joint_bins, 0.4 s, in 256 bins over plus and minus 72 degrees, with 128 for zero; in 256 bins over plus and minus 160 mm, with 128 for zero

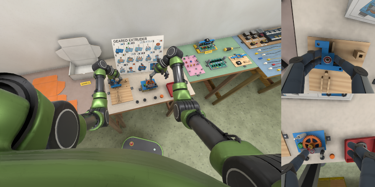R joints -15 34 67 41 -105 88, 613 -5 126, 0 0 -100, 45 -89 0, 100, tips 0 -59 146, 12 58 147, -12 58 147. L joints 21 14 82 38 -91 99, 551 331 34, -2 3 -100, 45 -89 -4, 26, tips 0 21 144, 12 -22 146, -12 -22 146. Torso joints 726. Base. Head 13 63. Camera 96 15 861, 44 10 -89, 22 -98 0

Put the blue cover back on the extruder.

128 128 129 128 127 129 203 128 128 128 128 128 128 128 128 128 128 128 128 128 128 128 22 128 128 128 128 128 128 128 128 128 128 128 128 128 128 128
